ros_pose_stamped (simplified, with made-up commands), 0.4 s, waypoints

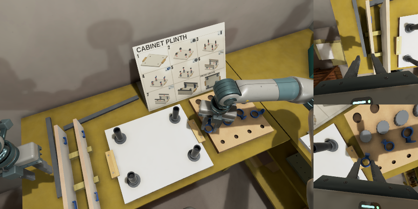R 500 -223 65, 0 0 -100, -58 -82 0, 38. L 531 422 169, 0 0 -100, 0 -100 0, 44. Base. Camera 245 114 817, 50 -19 -84, -37 -93 -1
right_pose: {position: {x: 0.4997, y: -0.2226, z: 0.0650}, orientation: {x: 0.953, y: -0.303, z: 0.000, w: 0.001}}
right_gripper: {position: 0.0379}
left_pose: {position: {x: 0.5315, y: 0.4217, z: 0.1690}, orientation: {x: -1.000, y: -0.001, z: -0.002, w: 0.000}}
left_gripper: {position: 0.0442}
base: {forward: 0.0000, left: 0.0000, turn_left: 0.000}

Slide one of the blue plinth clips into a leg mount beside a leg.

right_pose: {position: {x: 0.5465, y: -0.0757, z: 0.1030}, orientation: {x: 0.985, y: -0.174, z: 0.002, w: 0.000}}
right_gripper: {position: 0.0004}
left_pose: {position: {x: 0.5317, y: 0.4229, z: 0.1683}, orientation: {x: -1.000, y: -0.001, z: -0.001, w: 0.000}}
base: {forward: 0.0001, left: 0.0001, turn_left: 0.000}
